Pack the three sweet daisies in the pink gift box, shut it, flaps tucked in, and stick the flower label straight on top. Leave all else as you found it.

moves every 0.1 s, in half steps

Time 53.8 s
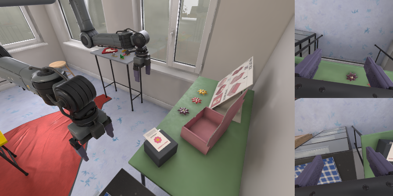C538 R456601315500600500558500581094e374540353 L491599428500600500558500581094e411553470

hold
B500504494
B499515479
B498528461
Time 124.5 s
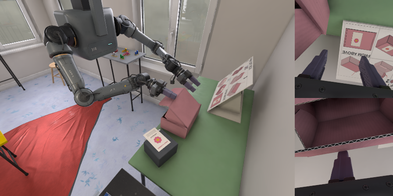C538 R535610392581521445556500583000e412611395 L576620428571548448560499580070e520595546

R483536511e486508500 L549502477524508530500
R495512504 L546502473525510528509
R514466490 L542504468521510526500
R523442486496496502510 L536508459518508524505
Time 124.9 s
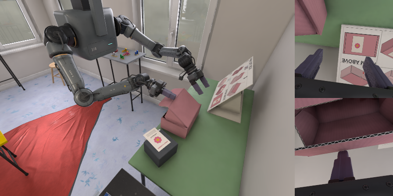C538 R536609392581521445556500583000e412611395 L588621421553571454566500575094e521593526

R522450495490492508507 L527512448514504519500
R516472505484488513509 L510522433510502511500
R510486514480482516500 L500536419506502506500
R508494517478480519503 L495544427
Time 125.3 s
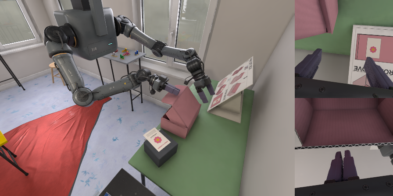C538 R539603394584523451546517587012e414607391 L590626406546578457567501574094e520583506

R508494517478480519500e495482475 L491546456
R509494520478480519505 L490542486
R509496520478480519500 L486534503
R509496520478480519504 L488522507
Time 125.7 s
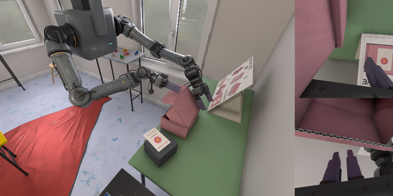C538 R541602398587527460529537588021e413604387 L587635402546578457567500574094e517584501

R508494517478480519500 L495510504
R508494517478480519505
R508496517478480519500
R508496517478480519505
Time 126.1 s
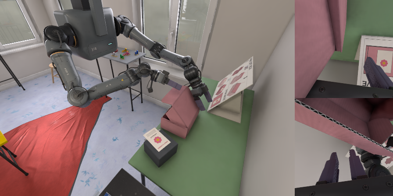C538 R542601402588534467509555583031e413602385 L587635403547578457567500574094e517585502

R507496519478480519500
R509494520478480519504
R508494517478480519500
R508496517478480519505
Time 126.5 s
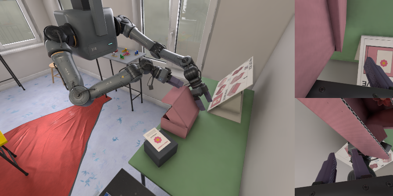C538 R544600405587540473491567573035e415601386 L587635403547578457567500574094e517585502

R508498517478482519500
R506496516478482519505
R506496516478480519500
R505496518478480519504
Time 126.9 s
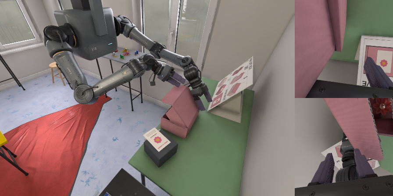C538 R546599409584550479469577556049e420600388 L587635403547578457567500574094e517585502

R505496518478480519500
R508496517478480519505
R508496517478482519500
R504498512483486515500
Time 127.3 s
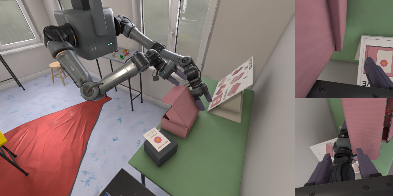C538 R547598413580558482451579537054e427599393 L587635403547578457567500574094e517585502

R501500506
R500500500499498502500
hold
hold
hold
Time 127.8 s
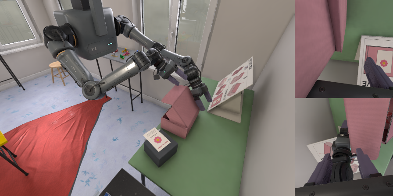C538 R547598413579559482449579535054e429598395 L587635403547578457567500574094e517585502

hold
R502498501
hold
hold
hold
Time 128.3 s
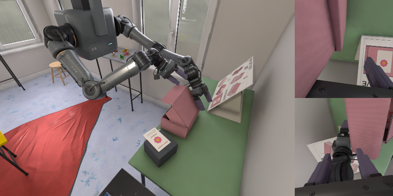C538 R547598414579559482449579535054e429598395 L587635403547578457567500574094e517585502

R499520502 L496500502
R499538502500502500500 L492500505
R498540499 L492502505500502500500
R501532498
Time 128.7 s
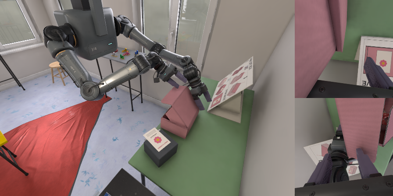C538 R547603414579559481449579535054e427598392 L586635403547577457567500574094e517586503

R506530494
R510530492
R514526490
R517524489500500500493
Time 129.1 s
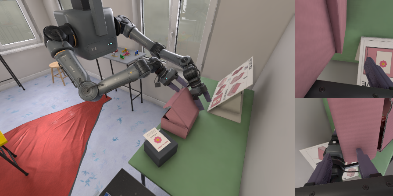C538 R549610412579559482449579535054e426598391 L586635403546578457568500574094e517586503

R510522492
R502526497498500499482 L500500500
R496526502
R492526505500500500497
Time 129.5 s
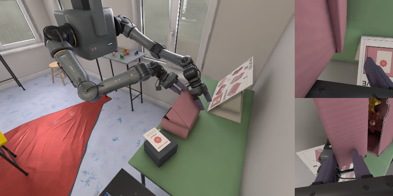C538 R550615412579559481450579535036e425597390 L586635403546577457568501574094e517586503

R492526505
R492528505
R496518502
hold
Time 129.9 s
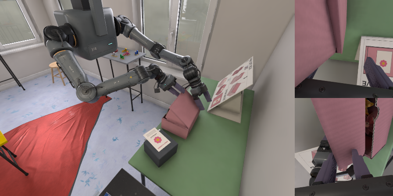C538 R548619413579559481449579535036e423599389 L586635403546577457568501574094e517586503

hold
hold
R501510498e502494494
R501520498500498500500
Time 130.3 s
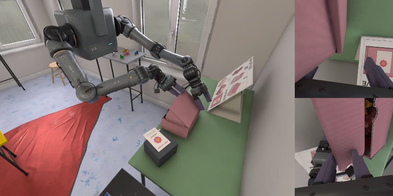C538 R548620413579559482450579535036e423598389 L586635403546577457568501574094e517586503

R498522499
R494524501
R493524503
R493524503
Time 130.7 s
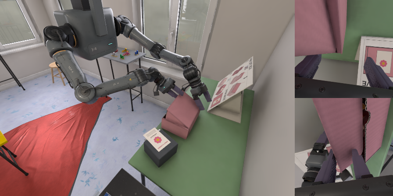C538 R547625414579559482449579535036e422599388 L586635403546577457568501574094e517586503

R493524503
R495522504
R496514502
hold
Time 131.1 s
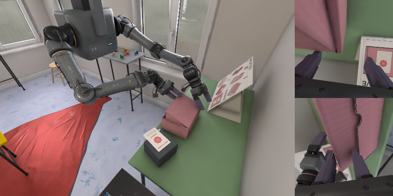C538 R546628414579559482449579535036e421599387 L586635403546577457568501574094e517586503

hold
R470474509499500502503
R439448513498502499500 L500496500
R426454493495506497500 L503474495501500498500
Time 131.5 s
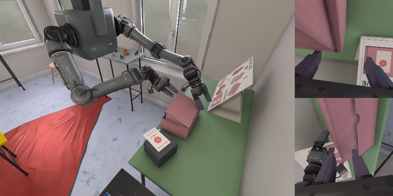C538 R538621416579558481450580534038e417601386 L586634403546578457568500574094e517586503

R429474463490512493500 L508448491499500497490
R436490437483518489497 L499440490497504498500
R436502423483520486495 L481450492497510498467e510492514
R434508419483520486500 L453466498498520499500e507508526
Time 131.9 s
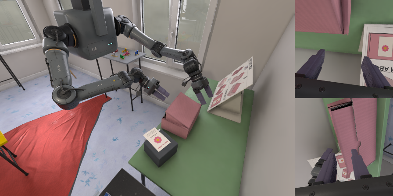C538 R523619401580548464461587531034e405592372 L583623401545576453572500570074e519583504

R434510421482520488500 L431476503498528499460
R438508424483520486500 L425482506498532499471
R441508426484520487496 L427482505500532500461
R443508427483520489500e550414489 L430482502500530500500
